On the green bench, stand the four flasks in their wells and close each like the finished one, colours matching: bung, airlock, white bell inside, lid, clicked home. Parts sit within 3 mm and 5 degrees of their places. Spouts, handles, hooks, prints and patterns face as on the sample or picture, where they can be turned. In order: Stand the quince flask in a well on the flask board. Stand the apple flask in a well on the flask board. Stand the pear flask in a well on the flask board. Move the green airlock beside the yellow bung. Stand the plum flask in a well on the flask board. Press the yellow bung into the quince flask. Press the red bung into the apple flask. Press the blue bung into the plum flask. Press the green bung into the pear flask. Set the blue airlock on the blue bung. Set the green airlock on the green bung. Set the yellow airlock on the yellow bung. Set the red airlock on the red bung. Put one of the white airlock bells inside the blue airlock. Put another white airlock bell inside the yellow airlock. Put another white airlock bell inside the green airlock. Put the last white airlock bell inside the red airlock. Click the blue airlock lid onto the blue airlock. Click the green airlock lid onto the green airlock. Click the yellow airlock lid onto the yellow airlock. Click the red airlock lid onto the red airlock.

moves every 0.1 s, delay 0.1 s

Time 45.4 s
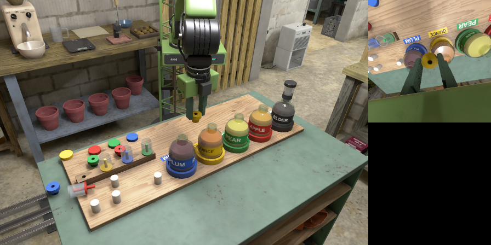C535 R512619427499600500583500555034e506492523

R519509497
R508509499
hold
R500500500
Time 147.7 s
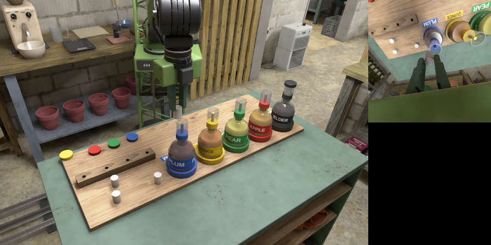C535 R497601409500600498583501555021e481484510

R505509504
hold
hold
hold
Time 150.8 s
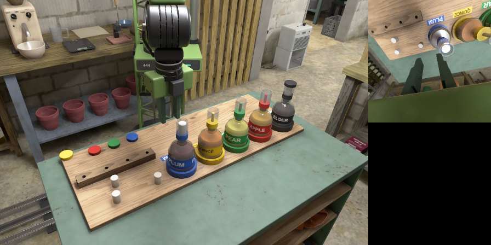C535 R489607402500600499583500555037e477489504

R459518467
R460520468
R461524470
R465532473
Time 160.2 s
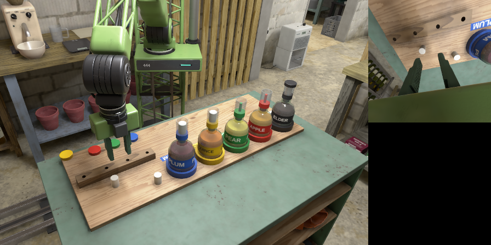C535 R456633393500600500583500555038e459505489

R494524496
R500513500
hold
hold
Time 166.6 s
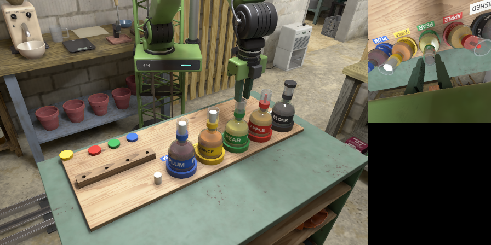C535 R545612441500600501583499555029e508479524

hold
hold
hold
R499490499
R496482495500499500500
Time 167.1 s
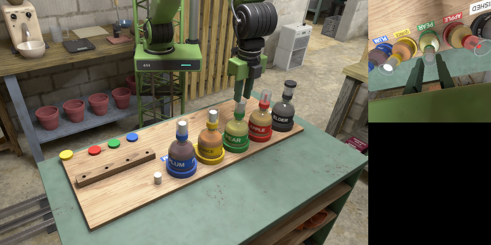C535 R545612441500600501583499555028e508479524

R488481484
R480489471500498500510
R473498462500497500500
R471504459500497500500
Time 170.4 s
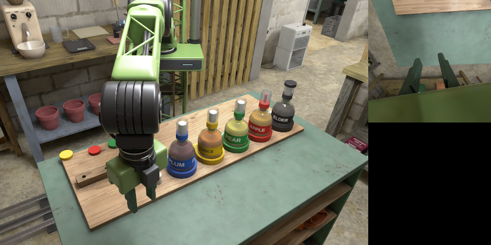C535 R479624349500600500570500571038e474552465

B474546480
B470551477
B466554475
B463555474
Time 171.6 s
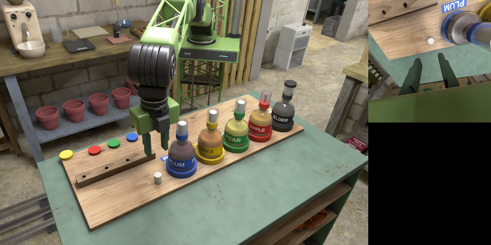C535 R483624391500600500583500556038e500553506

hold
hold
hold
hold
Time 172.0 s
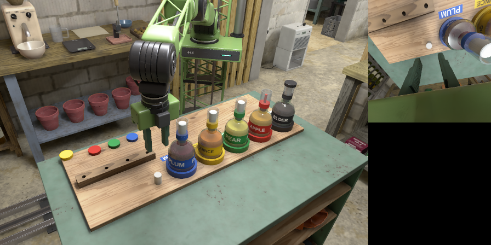C535 R483624395500600500583500555038e501553509

hold
hold
R500506500
R499514500
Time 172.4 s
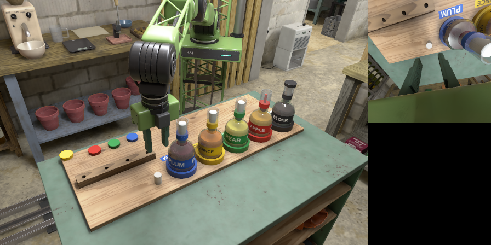C535 R483624394500600500583500555038e501553508

R499530499
R499542499
R499540499
R499528500
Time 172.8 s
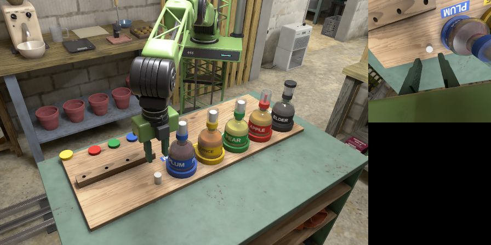C535 R483635394500600500583500555038e501556507

R500514501
hold
hold
hold
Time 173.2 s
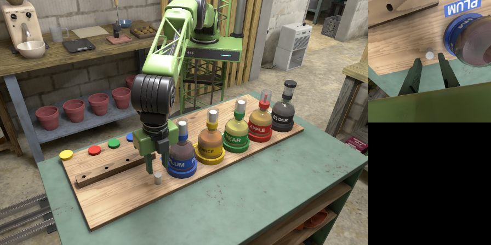C535 R483643394500600500583500555038e501558507

hold
hold
R499500499
hold
R499500500
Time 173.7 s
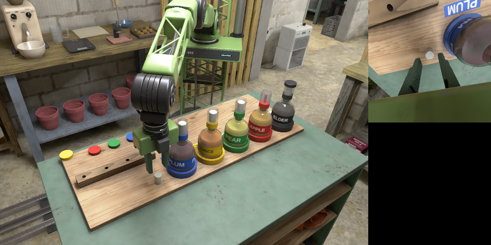C535 R482643394500600500583500555038e501559507

hold
hold
hold
R501509500
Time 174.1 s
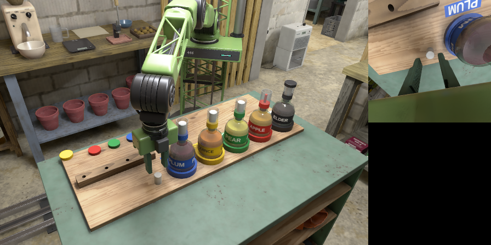C535 R482643394500600500583500555038e501559507

R501516500
R501518499
R500512499499500500491
R500508500
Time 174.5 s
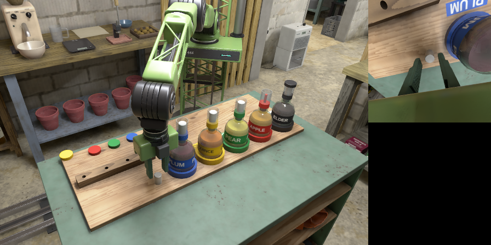C535 R482648394500600500583500555038e501561506

R500505501
R500502500
hold
R500500500500500500471
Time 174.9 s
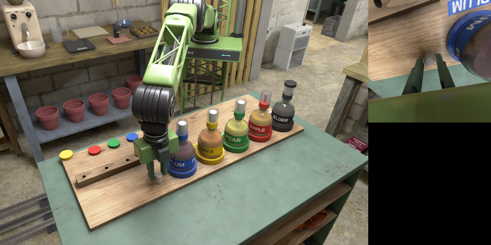C535 R483651394500600499583500555029e501561506

hold
hold
hold
hold
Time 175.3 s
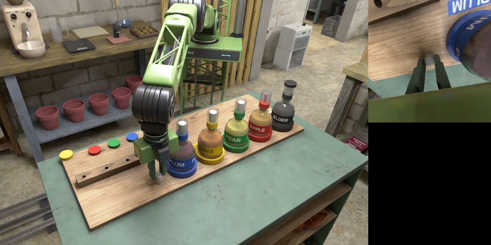C535 R483651394500600499583500555021e501561506

hold
R500493500
R500484500
R500472500
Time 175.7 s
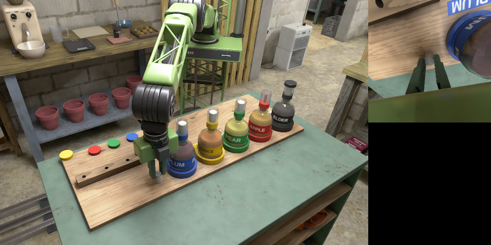C535 R483649394500600499583500555020e501561506

R500463500
R502454501
R503448502
R505446504
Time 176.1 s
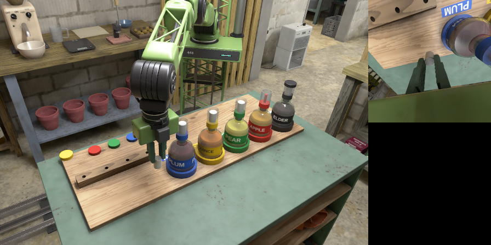C535 R483632394500600499583500555020e501555508

R507446506
R511448508
R515449510
R520453514
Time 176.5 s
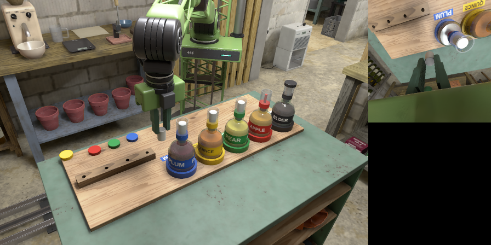C535 R487609397500600499583501555020e503545512

R527458519
R534468524
R540481528
R543491530
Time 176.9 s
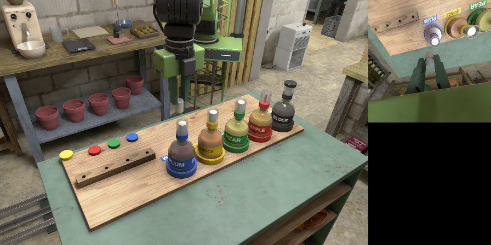C535 R499593406500600499583501555020e510526520

R545497531
R544499532
R544500532
R545499532
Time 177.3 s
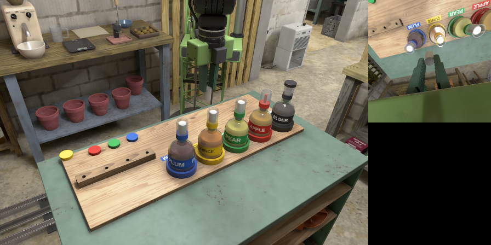C535 R518592420500600499583501555020e521507532

R545500531
R545500531
R544499532
R545499532
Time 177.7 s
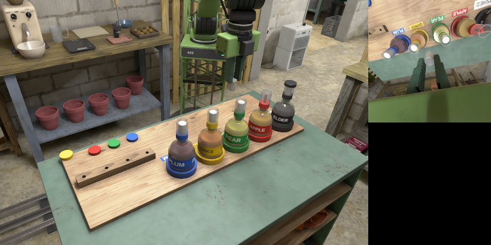C535 R537592433500600499583501555020e531494543

R545500531
R544503531
R543507531
R540515528
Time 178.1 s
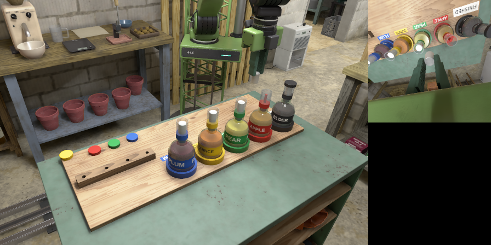C535 R556593447500600499583501555020e541486552

R534524523
R521526515
R510522508
R503513502
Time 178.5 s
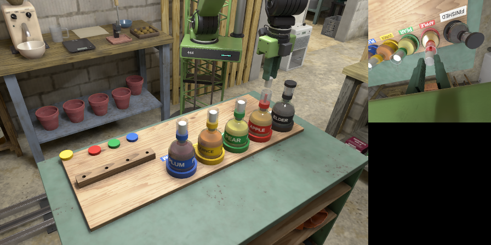C535 R568602456500600499583501555020e549483556

hold
hold
hold
R499502499
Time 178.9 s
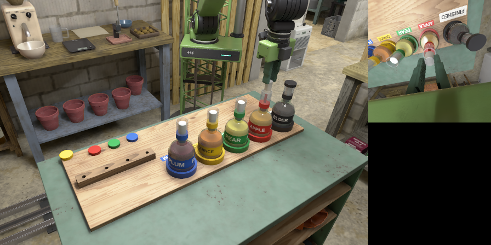C535 R568604456500600499583500555020e549484555

R498503499
R499505499
R500507500
R500510500
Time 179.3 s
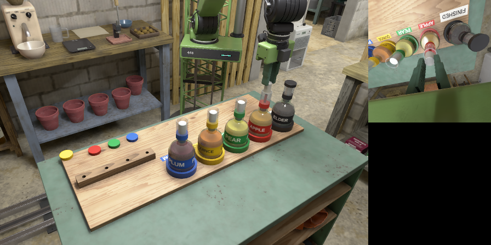C535 R568606456500600499583500555020e549485555

R500512500
R500513500
R500512500
R500508501
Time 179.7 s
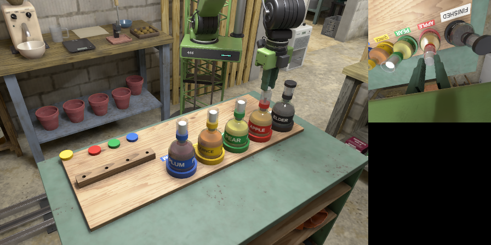C535 R568611456500600499583500555020e549486553

hold
R500499500
hold
hold
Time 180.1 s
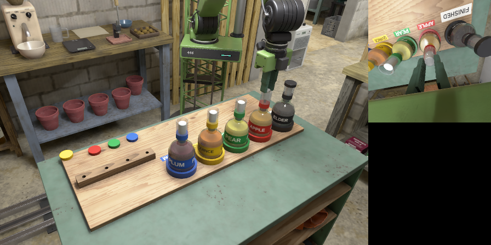C535 R568612456500600499583500555020e549487552

hold
R500500500500500500510
R500500500500500500507
hold
hold
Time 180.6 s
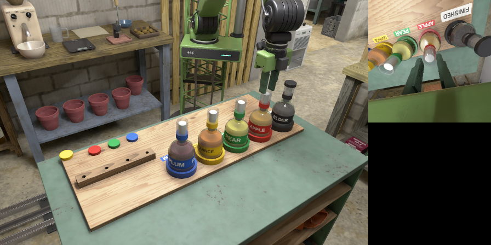C535 R568612456500600499583500555028e549487552

hold
hold
R498492501
R494486502
R480488508
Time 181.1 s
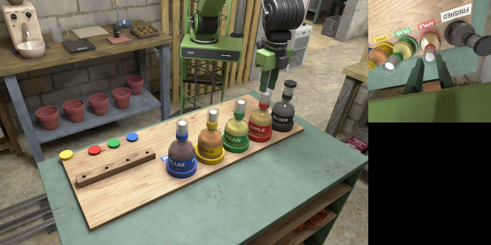C535 R567610456500600499583500555027e549486553

R466497512500500500529
R455503514
R449507512
R447512507
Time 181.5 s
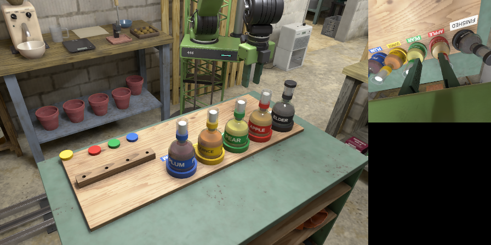C535 R552609461500600499583500555045e542482557

R446515501
R447516497
R447517493
R448518491
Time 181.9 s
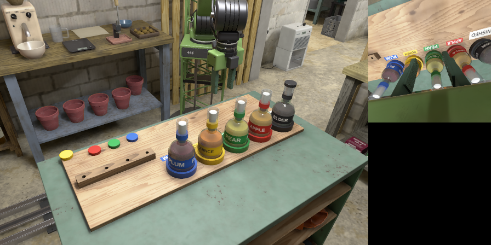C535 R529615461500600499583500555056e530483555

R448519490
R449519489501500501500
R449520489
R449519489
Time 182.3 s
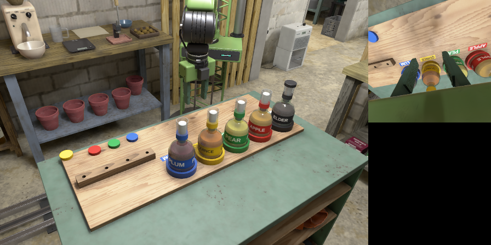C535 R504625455500600500583500555056e514491547

R448519489
R449519488
R449520489
R449519489
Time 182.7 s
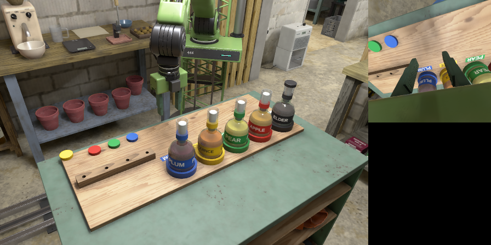C535 R485632451500600500583500555056e504497542

R449519489
R450520489
R453519490
R465518492
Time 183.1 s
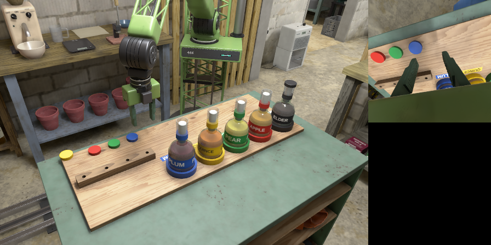C535 R463640446500600500583500555056e491507536

R478516495
R491510498
hold
hold
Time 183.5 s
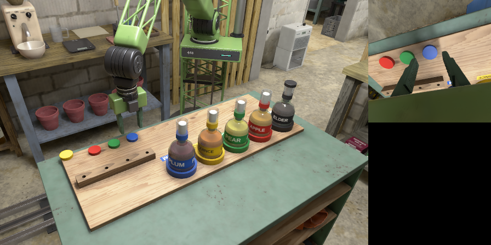C535 R455646444500600500583500555056e484514533

hold
R500508500
R500516500
R500519500
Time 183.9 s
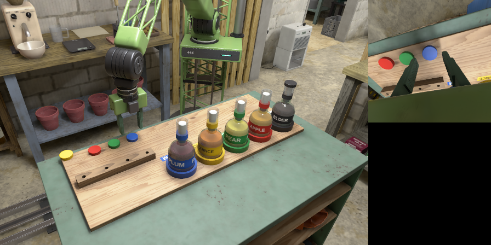C535 R455648444500600500583500555056e484515533

R500516500
R500512501
R500511500500500500491
R500507500
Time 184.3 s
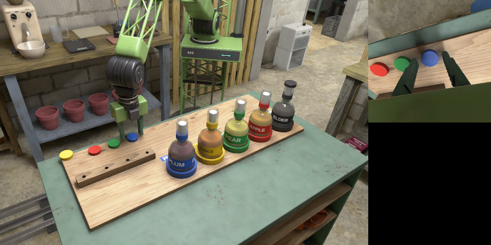C535 R455654444500600500583500555056e483518531

R500505500
hold
hold
R500500500500500501460
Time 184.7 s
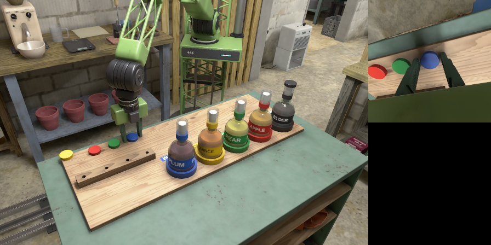C535 R455656444500600500583500555047e483520530

R500500500500500500460
R500500500500500500460
hold
hold
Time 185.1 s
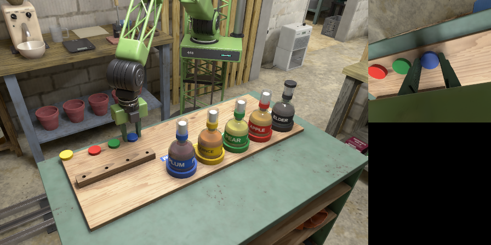C535 R455656444499600500583501555039e483520530

hold
hold
R500493500
R501485500
R502474499
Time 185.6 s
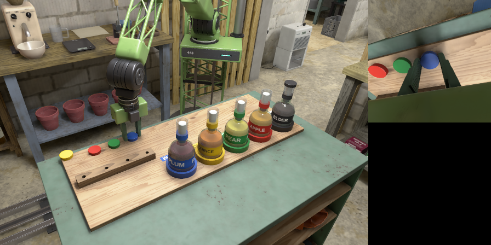C535 R455654444499600500583501555039e483519530

R505468496499500499500
R514462489498500498500
R523461482497500498500
R530464476497500498500
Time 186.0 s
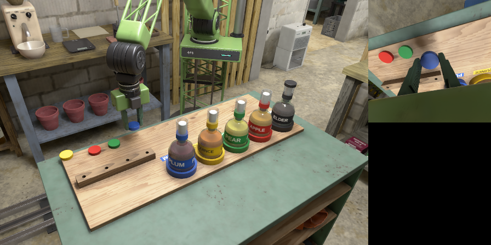C535 R459640441501600498583500555039e486513534

R532466475497500498500
R533468474497500498500
R533470473497499498500
R533470473496500498500
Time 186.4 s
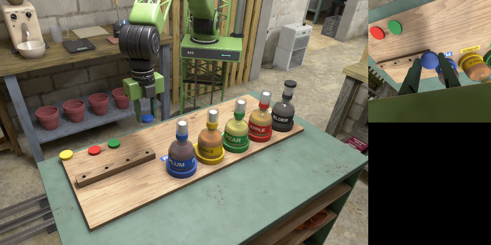C535 R473625431503600494583501555039e494509535

R534469474496500498500
R533468474497500498500
R533470474497500497500
R532474474497500497500
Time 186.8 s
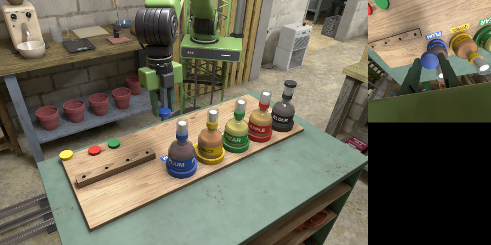C535 R488612420506599489583501555039e502508533

R530479477497500498500
R522494483498500499500
R512506490
R505507495
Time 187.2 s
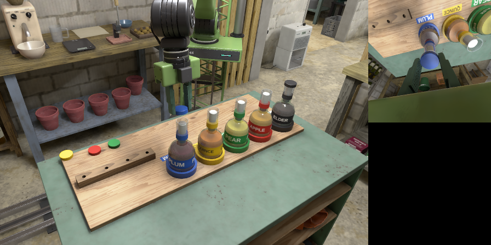C535 R499606411509599486583501555039e508511530

hold
hold
hold
R499505500
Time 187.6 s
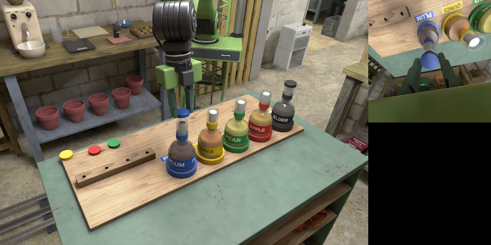C535 R499607410509599486583501555039e509512529

R499509500
R499510500
R500507500
R501504498
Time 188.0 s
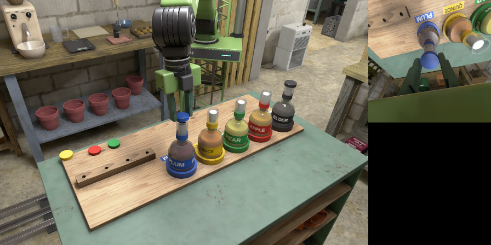C535 R499610410509599486583501555039e508513529

R502503497500500501500
R501503498504500503500
R500503500507500505500
R499506501510500507500
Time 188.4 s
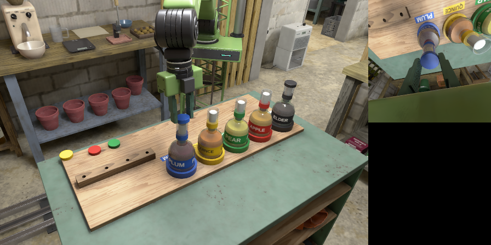C535 R499611410506599489583501555039e509515527

R498504503509500507500
R499504501506500504500
R500503501
hold
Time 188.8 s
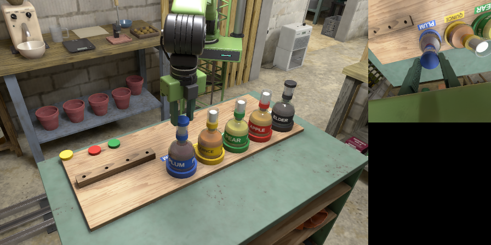C535 R499613410499600500583501556039e512522522

R500503500
hold
hold
hold
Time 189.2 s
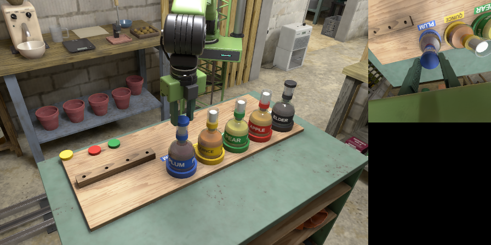C535 R499613410499600500583501556039e512522522

hold
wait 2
R500508500
R500513500
R500517500
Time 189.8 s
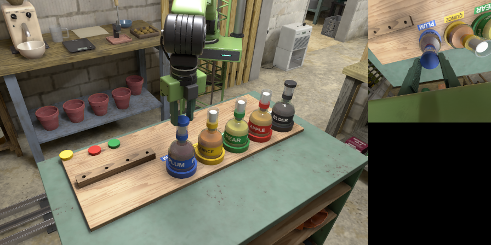C535 R499613410499600499583501556039e512522522

R500521500
R500522499
hold
hold
